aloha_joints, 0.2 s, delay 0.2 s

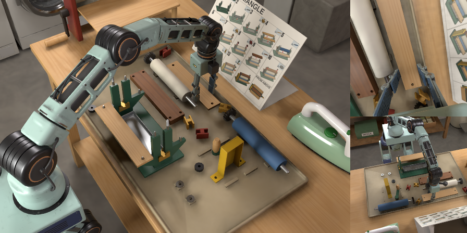R joints -18 62 -14 54 13 66 -85, 681 131 33, 0 -1 -100, 100 0 0, 55. Torso joints 368. Base. Camera -9 -695 1112, 37 55 -75, 83 -56 0
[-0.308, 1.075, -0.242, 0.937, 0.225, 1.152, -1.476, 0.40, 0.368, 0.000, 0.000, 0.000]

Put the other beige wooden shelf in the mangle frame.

[-0.308, 1.044, -0.242, 0.937, 0.218, 1.181, -1.473, 0.33, 0.368, 0.000, 0.000, 0.000]
